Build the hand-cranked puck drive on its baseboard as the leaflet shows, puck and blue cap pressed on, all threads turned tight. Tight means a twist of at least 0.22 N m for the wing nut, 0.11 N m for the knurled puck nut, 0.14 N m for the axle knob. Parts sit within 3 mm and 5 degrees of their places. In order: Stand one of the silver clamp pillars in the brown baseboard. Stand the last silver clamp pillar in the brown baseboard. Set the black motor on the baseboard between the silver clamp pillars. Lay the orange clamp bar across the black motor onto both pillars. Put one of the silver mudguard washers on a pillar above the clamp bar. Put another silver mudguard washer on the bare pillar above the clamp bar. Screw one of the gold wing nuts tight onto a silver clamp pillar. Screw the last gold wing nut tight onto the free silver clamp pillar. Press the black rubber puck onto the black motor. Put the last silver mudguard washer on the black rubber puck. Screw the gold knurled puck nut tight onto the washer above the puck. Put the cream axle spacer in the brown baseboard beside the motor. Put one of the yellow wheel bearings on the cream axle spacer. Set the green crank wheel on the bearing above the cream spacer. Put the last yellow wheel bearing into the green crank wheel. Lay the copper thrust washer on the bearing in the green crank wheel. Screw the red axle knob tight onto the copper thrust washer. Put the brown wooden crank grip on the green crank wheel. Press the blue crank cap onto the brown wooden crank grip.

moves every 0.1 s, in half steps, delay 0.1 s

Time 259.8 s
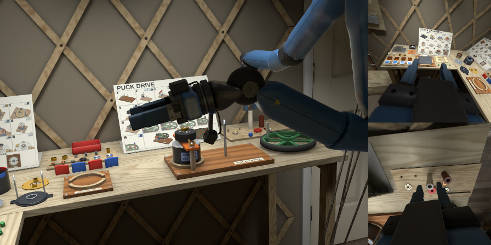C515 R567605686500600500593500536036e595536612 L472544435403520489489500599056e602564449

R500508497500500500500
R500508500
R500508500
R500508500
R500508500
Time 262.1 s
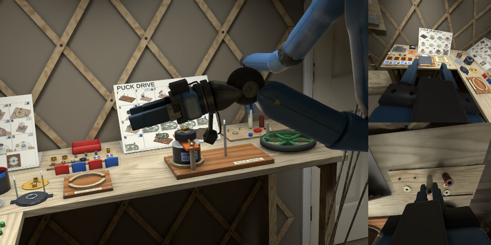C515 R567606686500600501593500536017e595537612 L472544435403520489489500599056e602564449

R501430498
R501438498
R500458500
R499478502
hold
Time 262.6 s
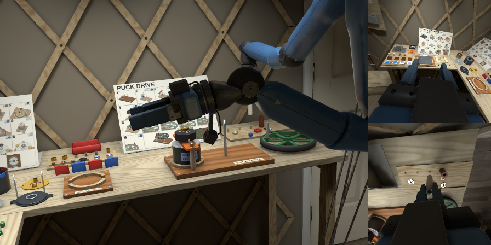C515 R567593686500600500593500536017e595537612 L472544435403520489489500599056e602564449

hold
hold
B499500500
B491498500
B476496500
B461493500
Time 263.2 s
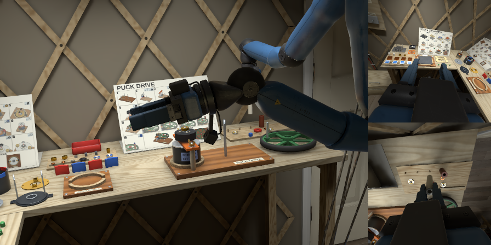C515 R568593686501600500593499536017e600537611 L473545435403521489489500599056e606564449

B452491500
B450490500
R511496498 B454491500
B465494500
B482497500
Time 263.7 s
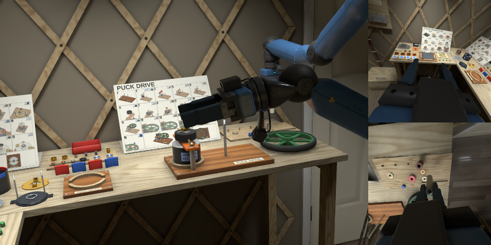C515 R597592682499600500593501536017e625537607 L502543431402519489489500599056e632564445

B495498500
B497493500
B490485500
B481478500
B475473499
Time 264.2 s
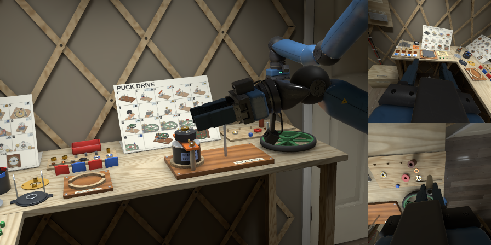C515 R599593684501600501593499536017e632537611 L503546433403521489489500599056e638564449

B473470499
B474470499
B477474500
B483480500
B490487500
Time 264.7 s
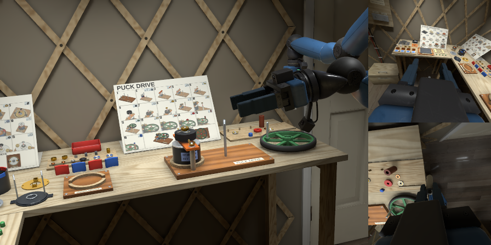C515 R621593696499600500593501536017e650537621 L526544445403520490490501599056e656564459

B496494500
hold
hold
hold
hold
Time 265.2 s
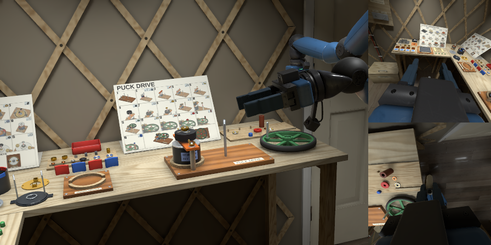C515 R622593697500600500593500536017e651537622 L527544446403520490490500599056e657564460

hold
hold
hold
hold
hold
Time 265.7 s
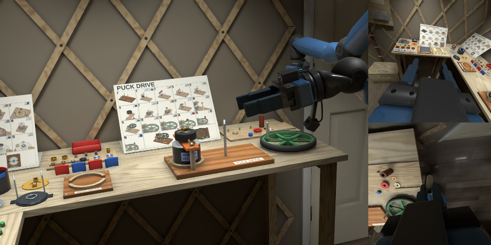C515 R623593697500600500593500536017e651537622 L527544446403520490490500599056e657564460

R486496482500498500500
R470492466500496500500
R452488446500494500500
R439484430500492500500
R431482421500490500500
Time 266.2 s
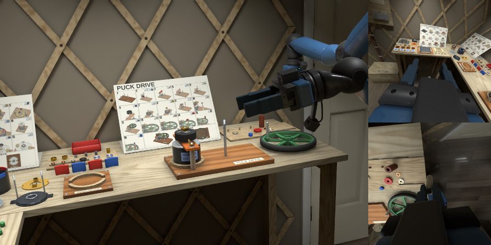C515 R615591688500600501592500539017e648543614 L527544446403520490489500599056e657564460

R429480420498490499500
R429482420498490499500
R429482420499490502500
R428482422499490502500
R430482423499490502500
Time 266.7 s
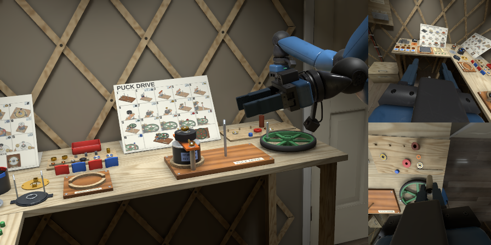C515 R595586666500600501588500548017e641547603 L527544446403520490489500599056e657564460

R429482420500490503500
R429482420502490501500
R429482420502490501500
R428480422502490504500
R428482422501490506500
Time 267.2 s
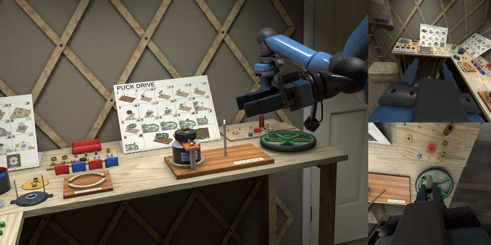C515 R575581644498600502583500556017e633548594 L527544446403520490489500599056e657564460

R428482422500490503500
R429482420499490502500
R431482421499490502500
R429480420499490502500
R429480420498490499500
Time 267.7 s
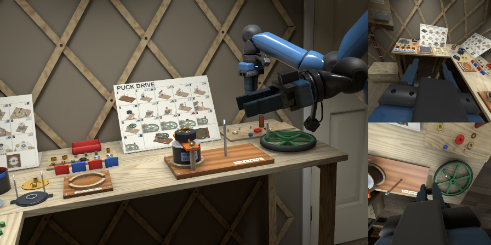C515 R555576622496600502577501564017e623545586 L527544446403520490489500599056e657564460

R429480420498490496500
R431482421498492496500
R434482424497492498500
R439482430498490499500
R454486448498492499500
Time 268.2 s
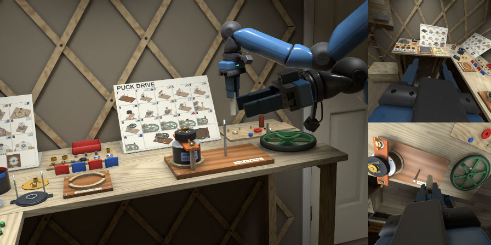C515 R538572603499600500572500570017e611537580 L527544446403520490489500599056e657564460

R472492468
R486496485
R493496493
R497498498500498500500
hold
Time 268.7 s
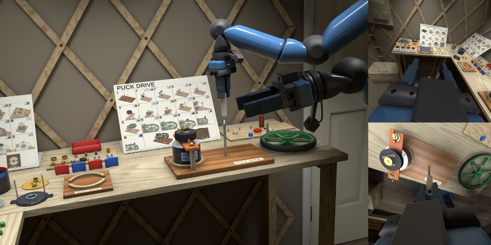C515 R530569594500600500569500572017e605531576 L527544446403520490490500599056e657564460

hold
hold
hold
R503504500
R503508500
R500508500
